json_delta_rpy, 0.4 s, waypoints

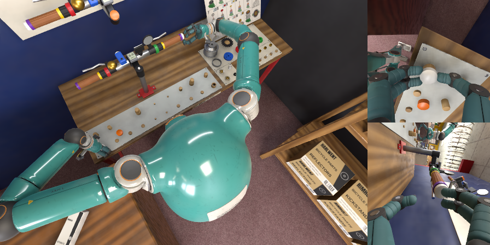R 573 -297 155, 8 100 3, -22 -1 98, 43, tips 0 -30 129, 12 30 131, -12 30 131. L 309 342 14, 3 -7 -100, 93 36 0, 23, tips 0 22 129, 12 -18 130, -12 -18 130. Base. Camera -67 134 932, 28 -21 -94, -54 -84 3

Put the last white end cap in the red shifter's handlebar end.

{"right": {"position": {"x": -22.9, "y": -0.4, "z": -3.4}, "rotation": {"roll": -1.5, "pitch": -1.2, "yaw": 1.5}, "grip": 0.41, "thumb": {"thumb_x": 0.0, "thumb_y": -5.0, "thumb_z": 3.0}, "index": {"index_x": 0.0, "index_y": 5.0, "index_z": 4.0}, "middle": {"middle_x": 0.0, "middle_y": 5.0, "middle_z": 4.0}}, "left": {"position": {"x": 5.2, "y": -0.3, "z": 18.2}, "rotation": {"roll": -1.5, "pitch": 1.1, "yaw": 0.5}, "grip": 0.06, "thumb": {"thumb_x": 0.0, "thumb_y": -8.7, "thumb_z": -3.5}, "index": {"index_x": 0.0, "index_y": 7.9, "index_z": -2.5}, "middle": {"middle_x": 0.0, "middle_y": 6.0, "middle_z": -2.0}}, "base": {"forward": 0.0, "left": 0.2, "turn_left": 0.0}}
